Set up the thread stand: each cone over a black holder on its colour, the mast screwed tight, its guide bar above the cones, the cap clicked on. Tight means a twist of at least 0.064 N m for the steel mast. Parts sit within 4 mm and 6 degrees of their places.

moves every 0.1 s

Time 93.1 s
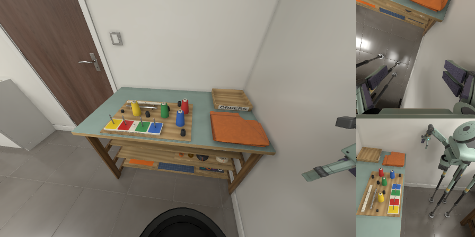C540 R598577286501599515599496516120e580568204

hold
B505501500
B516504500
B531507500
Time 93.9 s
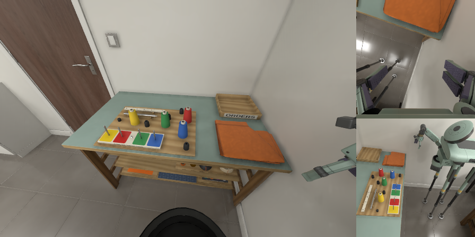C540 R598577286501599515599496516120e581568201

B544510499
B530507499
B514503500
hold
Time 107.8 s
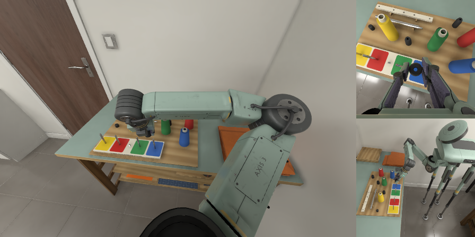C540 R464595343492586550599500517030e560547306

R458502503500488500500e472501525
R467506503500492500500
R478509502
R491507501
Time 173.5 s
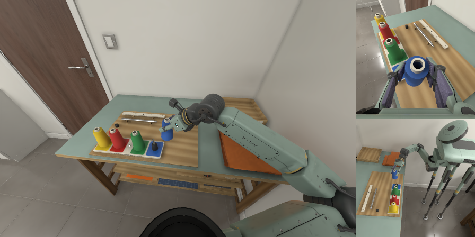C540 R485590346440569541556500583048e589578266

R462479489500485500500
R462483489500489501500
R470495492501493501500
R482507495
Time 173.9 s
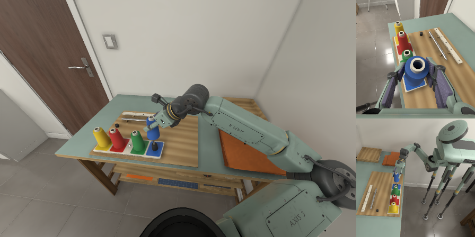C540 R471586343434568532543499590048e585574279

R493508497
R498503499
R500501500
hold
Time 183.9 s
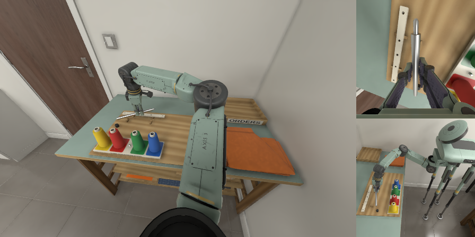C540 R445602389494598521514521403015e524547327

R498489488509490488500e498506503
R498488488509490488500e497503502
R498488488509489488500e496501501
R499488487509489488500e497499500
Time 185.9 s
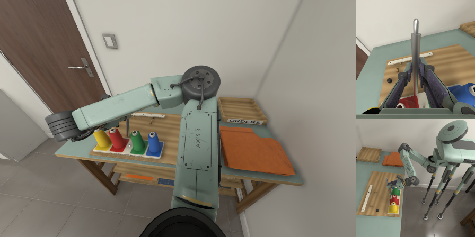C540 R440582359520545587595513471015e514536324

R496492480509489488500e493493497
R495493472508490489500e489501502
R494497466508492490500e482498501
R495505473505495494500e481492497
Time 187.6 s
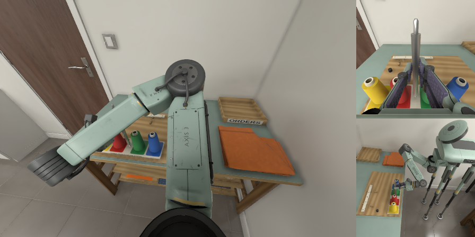C540 R437584344513531594599500486015e505532323

R500502500
R500504500
R500505500
hold
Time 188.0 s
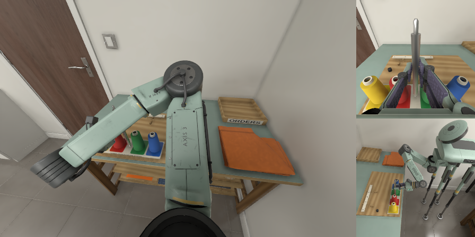C540 R437586344513531594599500486015e504533323

hold
hold
R500502500
R500504500500500500515
hold
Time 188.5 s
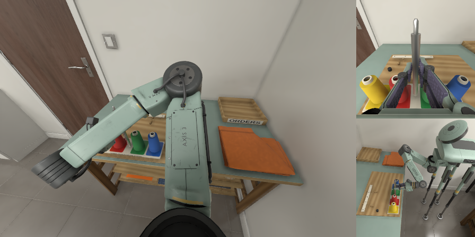C540 R437587344513531594599500486016e504534323

hold
hold
hold
hold
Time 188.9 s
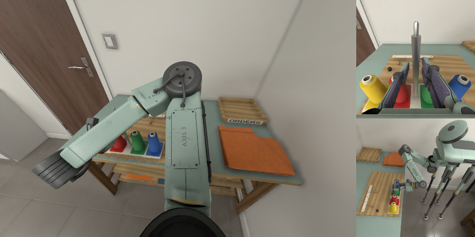C540 R437587344513531594599500486031e504534323

R500500500499500500500
R500498501494498501500
R500496501488496501500
R500495501485494501500
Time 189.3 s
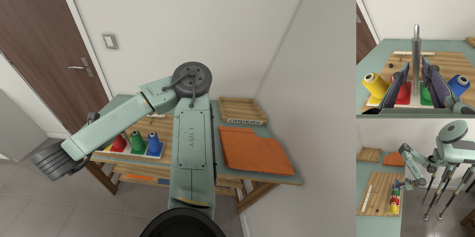C540 R437586344509542590600500490031e509534323

R499496502483494502500
R500496502482494501500
R500495501483493500500
R500495501483493500500
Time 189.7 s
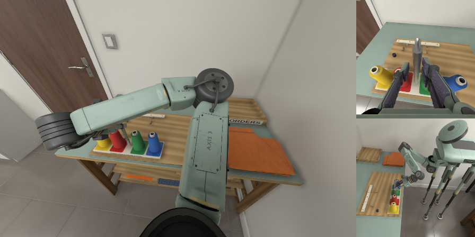C540 R437584345500564577600500500031e522537323

R500495502482494500500
R500495502482494499500
R500495501483494499500
R500495501483494499500
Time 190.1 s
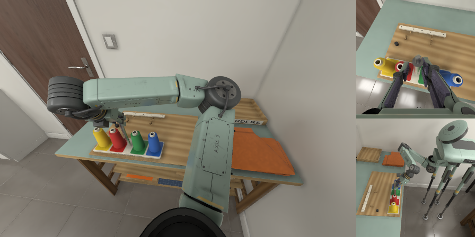C540 R437581345495582557600500509030e528543324

R500495502482494498500
R500495501483494497500
R500495501483494497500
R501495501483494497500
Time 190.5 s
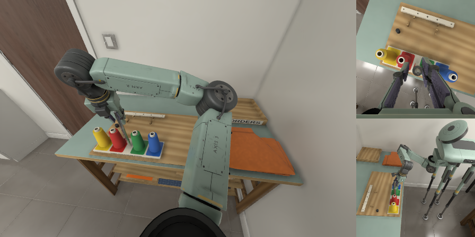C540 R437579346494594533598500518031e528547326

R501495501483494496500
R500494501483494495500
R500495501483494495500e488492500
R500496501486495496500e491490498
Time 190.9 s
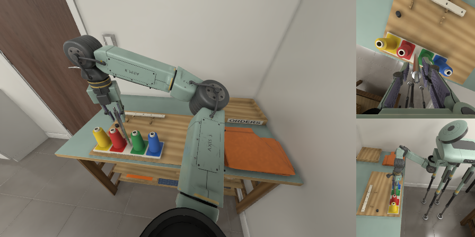C540 R437577346498600507596500527031e523547327

R501496500491497497500
R500498500495498499500
hold
hold
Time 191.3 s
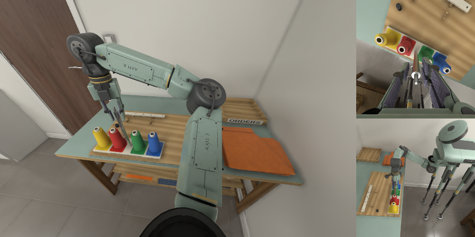C540 R437576346499600500595500530030e520546327

R501500500500500499500
hold
hold
R500500500500500500470
hold
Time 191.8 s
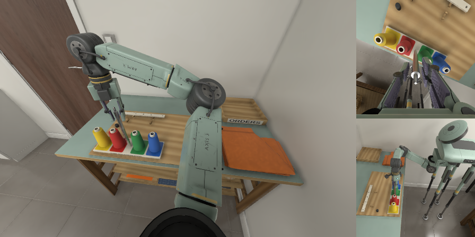C540 R437576346500600500595500530030e520546327

hold
hold
hold
hold
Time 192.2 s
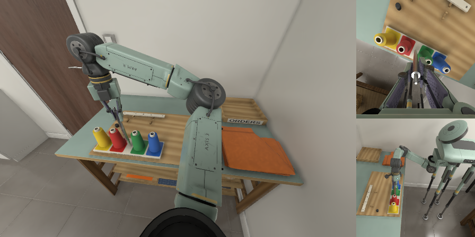C540 R437576346500600500595500530015e520546327

R500500500500503500500
R500500500500520500500
R500500500500537500500
R500500500500544500500
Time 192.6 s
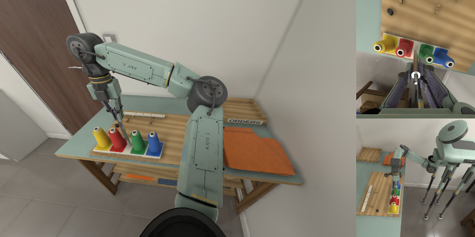C540 R437576346500600500600500501014e521543326

R500500500500546500500
R500500500500547500500
R500500500500548500500e501494497
R500500500500546500500e501501500
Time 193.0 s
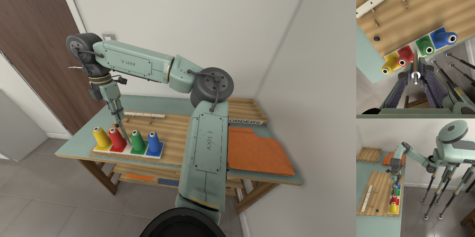C540 R437576346500600500577500436014e521537323

R500499500500546500500
R500499500500546500500e502487492
R500499500500543500500e502492495
R500499499500527500500
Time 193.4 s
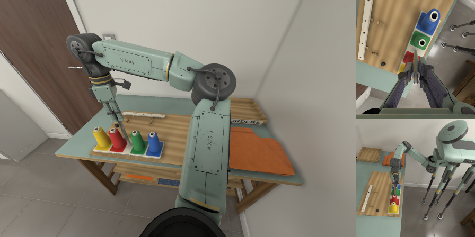C540 R437576346500600500520500402014e522534321

R500499499500510500500
hold
hold
R500499499500500500510
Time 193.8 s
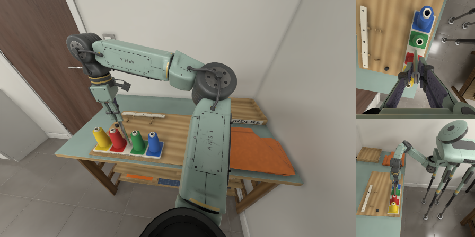C540 R437576346500600500511500401014e522534321

hold
R500500500
hold
R500500500500496500500
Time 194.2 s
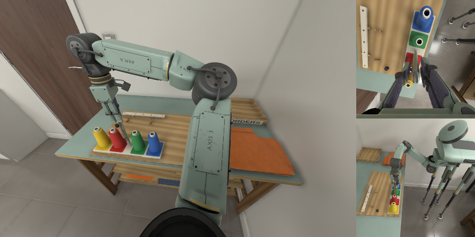C540 R437576346500600500511500401024e522533321

R500500500500477500500e500511506
R500500500500457500500
R500501501500449500500
R500500500500448500500
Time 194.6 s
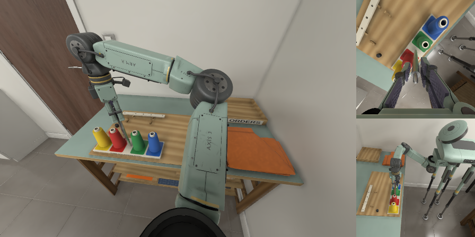C540 R437576346500600500559500419024e521539324

R500500500500446500500e497519510
R500500500500447500500
R500501500500447500500
R500500500501447500500e499504502
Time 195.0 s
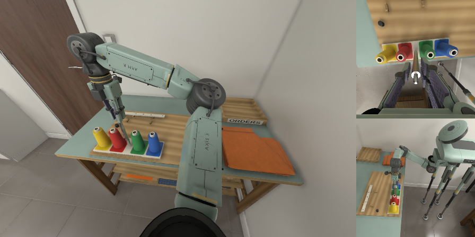C540 R437576346500600500599500486024e520546328

R500500500501446500500e499499500
R500500500500448499500e501496498
R500501500500448499500
R500500500500447500500e501498499
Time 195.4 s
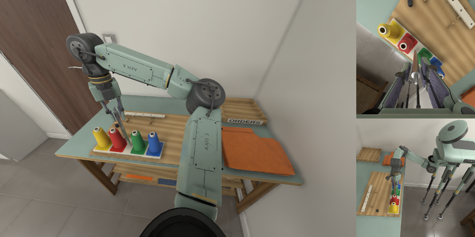C540 R437576346500600501579499562024e520546328

R500500500500447500500
R500499500500446500500e501499499
R500500500500446500500e500500500
R500500500500446500500e500502501
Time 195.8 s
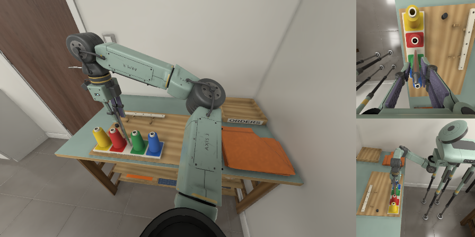C540 R437576346500600501510499600024e520546327

R500500500500448500500e501498499
R500500500500447500500e500498499
R500500500500446500500e500497499
R500500500500446500500
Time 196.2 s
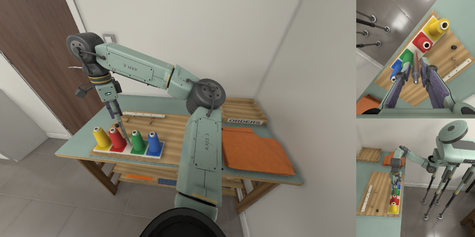C540 R437576346500600500436500577024e520546327

R500500500500446500500e500500500
R500501500500447499500e499500500
R500500500501448499500e500498499
R500500500500447500500e500499500
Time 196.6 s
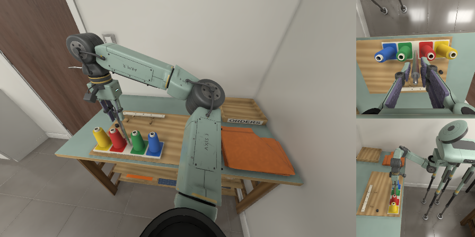C540 R437576346500600501400500509024e520546328

R500500500500446500500e500502501
R500500500500450500500e501498499
R500500500500468500500
R500499500500489500500
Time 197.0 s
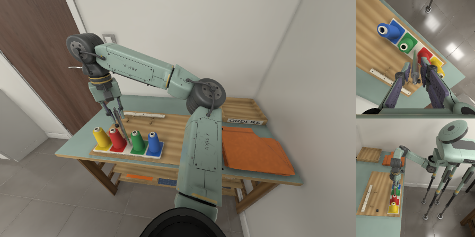C540 R437576346500600500417500445024e520546327

hold
R500500500500500500476
hold
hold
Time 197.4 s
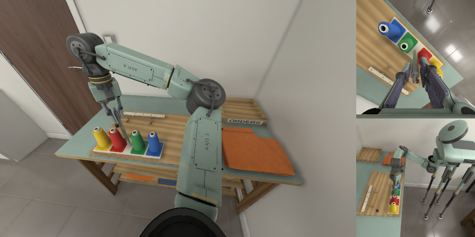C540 R437576346500600500418500443019e520546327

hold
hold
hold
R499500500500504500500
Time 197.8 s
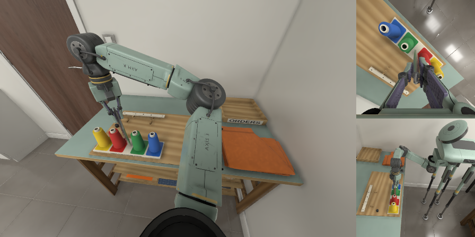C540 R437576346500600501418500443014e520546327

R499500500500522500500
R499500500500542500500
R499500500500552500500
R499500500500553501500e504480489
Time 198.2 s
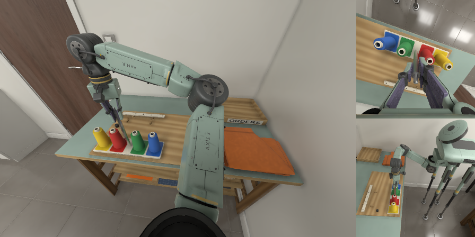C540 R437576346500600500400501492014e521541325

R499500500500553501500
R499500500500554500500e501494496
R500500500500554500500e500504502
R500500500500552500500e500502501
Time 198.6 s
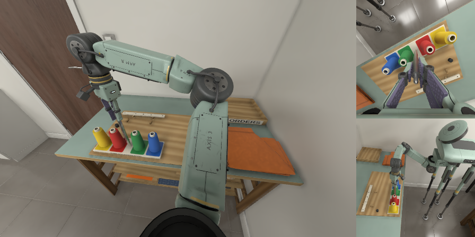C540 R437576346500600500425500566014e521537323

R500500500500554500500e500501501
R500500500500554500500e501500500
R500500500500554500500e500500500
R500500500500554500500e501499499
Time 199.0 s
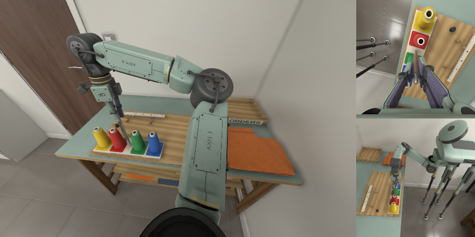C540 R437576346500600500495500600014e521538323

R500500500500553500500e500500500
R500500500500552500500e500499499
R500500500500554500500e500500500
R500500500500555500500e500499500
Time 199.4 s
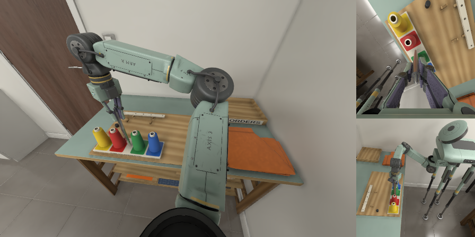C540 R437576346500600500569500573014e522537323

R500500500500553500500e500500500
R500500500500552500500e500499499
R500499500500553500500e499503502
R500499500500554500500e500500500
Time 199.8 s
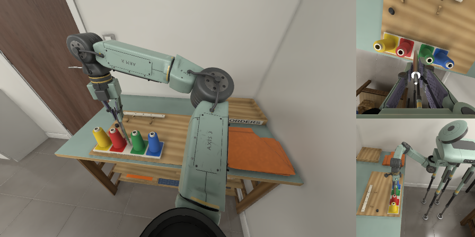C540 R437576346500600500600500503014e522538323

R500499500500554500500e500501501
R500499499500553500500e500498499
R500499499500553500500e500500500
R500499499500554500500e500497498
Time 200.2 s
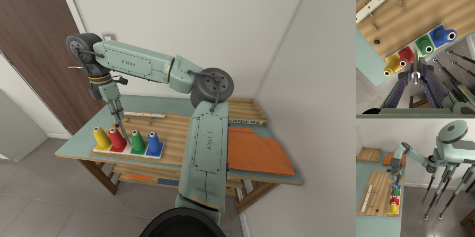C540 R437576346500600501571500430014e522537323

R500499499500553500500
R500499499500549500500
R500499499500531500500
R500499499500511500500
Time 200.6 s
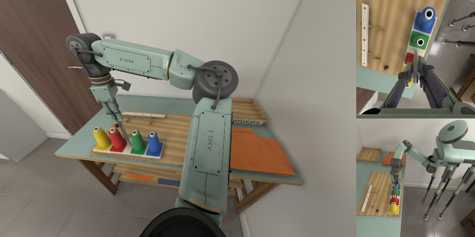C540 R437576346500600501513501401014e522532320

hold
hold
R500499499500500500510
hold
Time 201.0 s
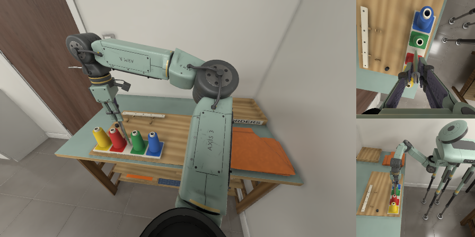C540 R437576346500600501510501401014e522532319

hold
hold
R500500501500496500500
R500500501500477500500
